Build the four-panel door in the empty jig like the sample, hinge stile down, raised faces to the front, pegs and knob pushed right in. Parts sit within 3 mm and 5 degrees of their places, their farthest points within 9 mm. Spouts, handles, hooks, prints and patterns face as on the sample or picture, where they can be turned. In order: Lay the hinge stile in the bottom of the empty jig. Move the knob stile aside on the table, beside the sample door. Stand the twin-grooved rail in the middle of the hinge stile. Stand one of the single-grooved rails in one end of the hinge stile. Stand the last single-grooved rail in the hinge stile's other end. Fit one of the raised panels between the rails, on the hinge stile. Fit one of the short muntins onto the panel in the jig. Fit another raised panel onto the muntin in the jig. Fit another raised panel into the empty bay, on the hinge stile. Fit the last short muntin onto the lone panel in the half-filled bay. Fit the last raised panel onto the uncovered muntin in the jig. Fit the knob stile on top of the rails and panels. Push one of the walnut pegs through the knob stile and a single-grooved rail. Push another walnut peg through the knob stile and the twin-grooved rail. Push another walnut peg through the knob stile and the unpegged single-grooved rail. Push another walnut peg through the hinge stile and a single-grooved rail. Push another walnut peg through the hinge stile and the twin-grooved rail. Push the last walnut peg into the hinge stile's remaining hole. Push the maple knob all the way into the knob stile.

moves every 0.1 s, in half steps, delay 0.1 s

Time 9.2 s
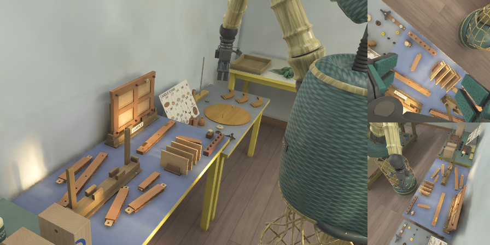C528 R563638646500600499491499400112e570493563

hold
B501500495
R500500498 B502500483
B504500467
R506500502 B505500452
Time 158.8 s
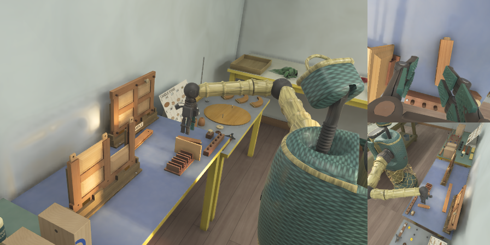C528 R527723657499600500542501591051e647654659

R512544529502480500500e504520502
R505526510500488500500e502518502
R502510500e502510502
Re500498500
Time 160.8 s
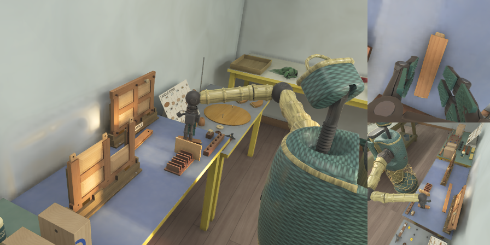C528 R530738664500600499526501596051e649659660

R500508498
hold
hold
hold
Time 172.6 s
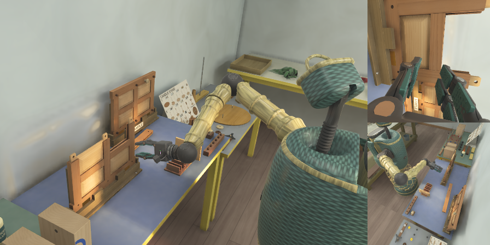C528 R473700562415529544488408538039e575643635

R548498541465508488500
R546498544465512488500
R546498544465514488500
R544500544467514488500
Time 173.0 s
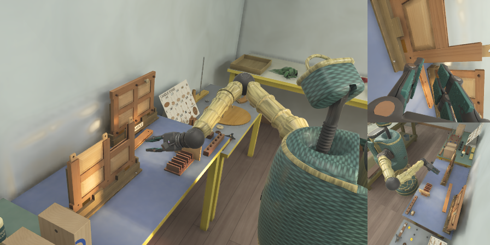C528 R483700572422548540484423562031e592645645

R545500546467514486500
R543500548467516486500
R543500546469516486500e569512524
R543502546471518484500e567510522
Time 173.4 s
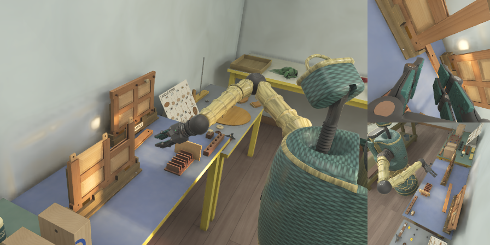C528 R493700582432564534486442580031e608646652

R543502548471520484500e563510519
R541502548471520484500
R541502548471520484500
R541504548473522483500
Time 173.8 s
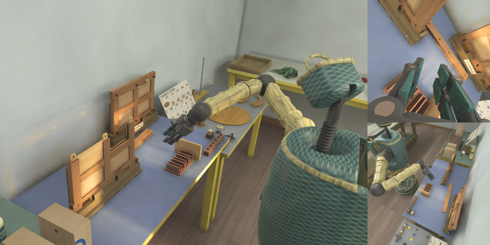C528 R502701592445579527492463592031e622648656

R541504548475522483500
R541506548477522481500
R541506550477524481500
R539508548477526481500
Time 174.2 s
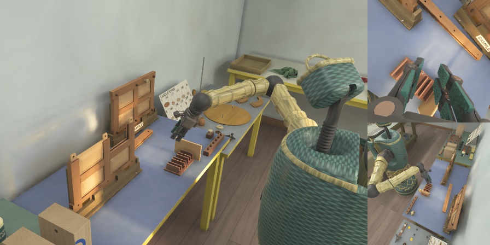C528 R511702603460590519505481598031e634649658

R539508548479526479500e530512504
R539512548481526479500e524514503
R537516548481526479500
R537520546483526477500
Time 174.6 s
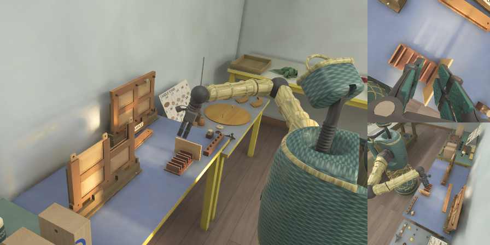C528 R520704614477597510523495597031e642652659

R534526544485526477500
R528532535487524479500
R519536525489520481500
R511528513493514486500
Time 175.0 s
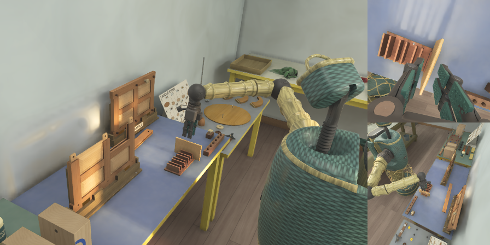C528 R527711623494600501540501592031e645654659

R504516504496508492500
hold
hold
hold
hold
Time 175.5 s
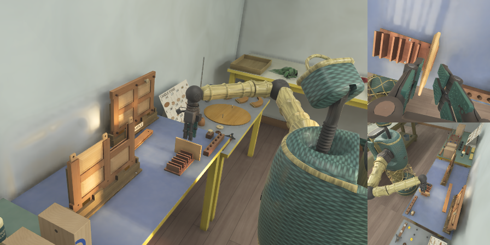C528 R528714624500600498545502589031e644655659

hold
hold
R498498498
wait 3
R500508500
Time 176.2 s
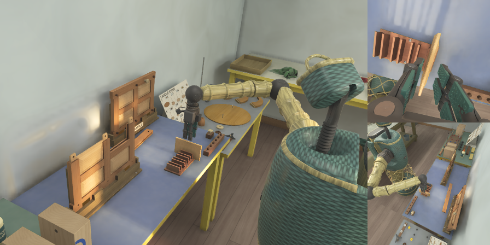C528 R528714624499600498545502589031e643654659

R500516500
R500526498
R500532498
R500534498
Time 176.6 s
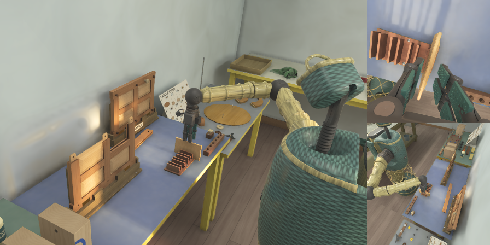C528 R528718624500600498545502589031e643655659

R500534500e500518502
R500532500
R500528498
R500520498
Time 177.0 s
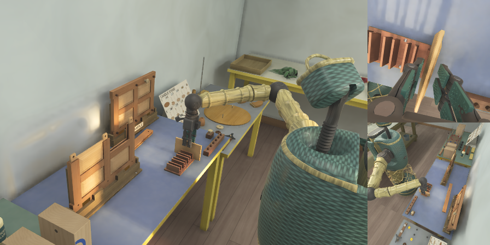C528 R528725624500600498545502589031e643658660

R500510498
hold
hold
hold
R500500498500502500469
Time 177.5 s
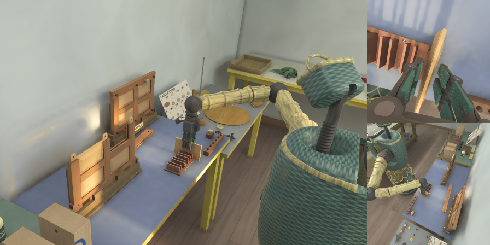C528 R528728624499600498545502589031e643659660

hold
hold
R500498500
hold
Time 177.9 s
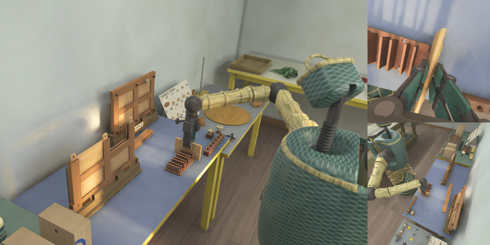C528 R528728624499600498546502589013e643659660

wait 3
R500494498
R500486498
R500472498
R500458500
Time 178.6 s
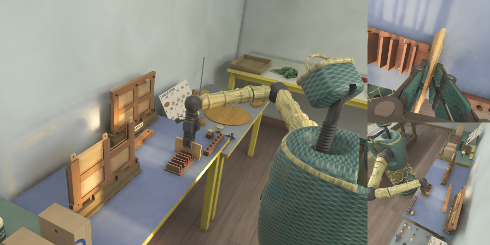C528 R528727624499600498546502589013e643659660

R498446498
R496438496500504500500
R489426485500516500500e486480497
R478416471500526500500
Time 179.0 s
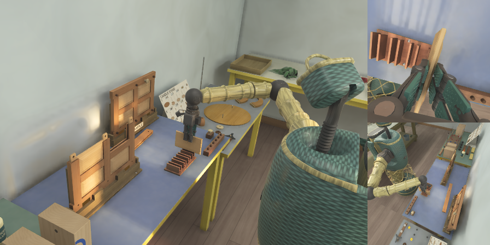C528 R527716624499600498547502588013e643655659

R466414456500534498500
R457420444500536498500
R451426439500536500500
R449428439500538500500
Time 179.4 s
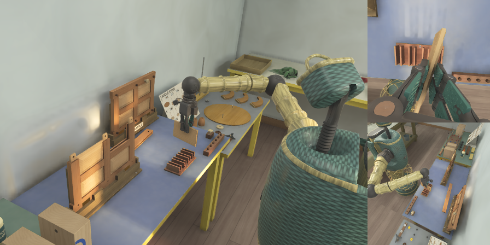C528 R521698615499600498566502575013e634647657

R446432435498538500500e427460478
R444436433498538500500e429462476
R442440433500538498500e424456470
R440440433500536500500e426454466
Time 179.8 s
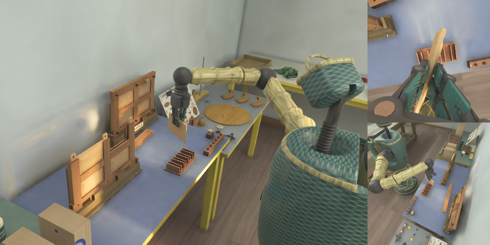C528 R509683601499600498585502552013e618638653

R438442431500536500500
R438444433500538500500
R436444433500538500500
R436446433498538500500e429460452
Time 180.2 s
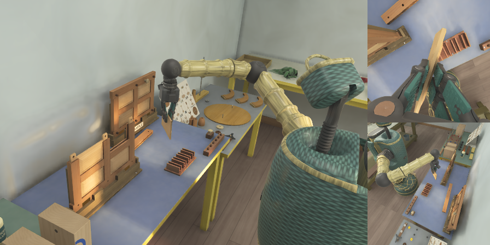C528 R496670587500600498596501526013e602627644

R434448435498536500500e431464450
R431450438500536500500e431462444
R429452438500538500500
R425456438500538502500
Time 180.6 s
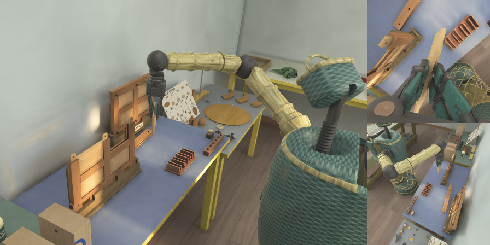C528 R481659573500600498600500498013e586618632

R421458442500538502500
R417462450500536500500
R410476467500534500500
R409490485500532502500e435502437
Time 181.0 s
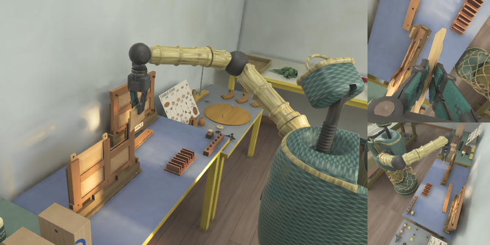C528 R464650560500600497595499470013e570610616

R428502504500522502500
R453510515
R475510515500502502500
R488504509
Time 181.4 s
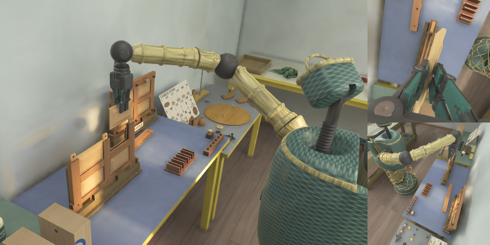C528 R448650560500600497589499454013e559611605

R496502504
hold
hold
hold
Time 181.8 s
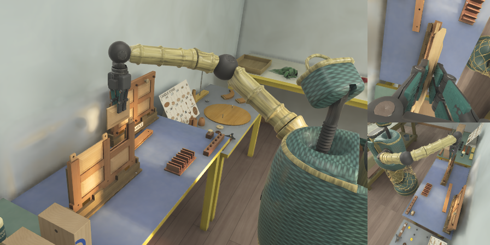C528 R446650561499600497589500454013e558612605

R500498500
R500500500
R500504500
R500510500
R500514500500500502500
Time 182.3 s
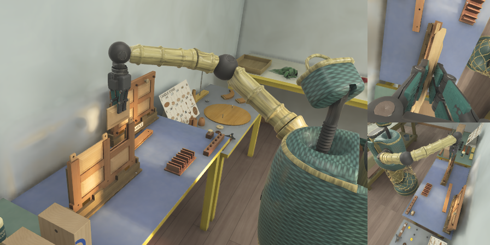C528 R446651561499600497589500454013e558612605

R500514500
R502516500
R502520498
R500522500
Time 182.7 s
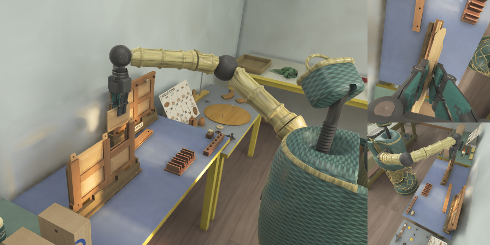C528 R446655561498600497589501454013e559613606

R500520500
R500518500
R500516498
R500514498
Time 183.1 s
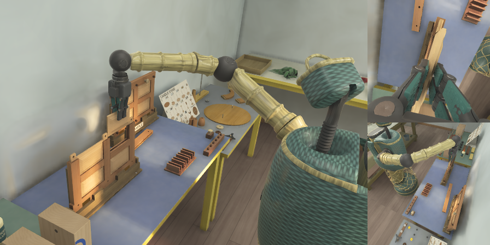C528 R446659561498600497589501454013e558615607

R500512500
hold
hold
hold
